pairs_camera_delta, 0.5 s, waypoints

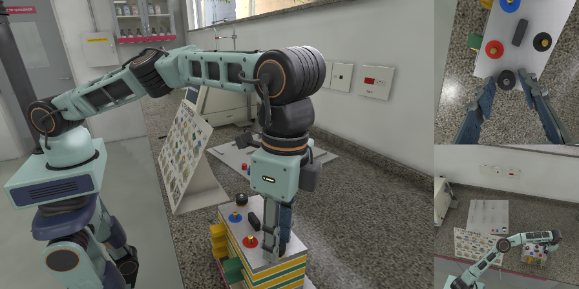R 106 167 416, 6 91 42, 59 -37 72, 42. Base. Camera 498, -7 -91 -41

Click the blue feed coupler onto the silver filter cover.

position x=-3 y=-57 z=+22 rotation rx=-3.8 ry=-24.3 rz=-9.6
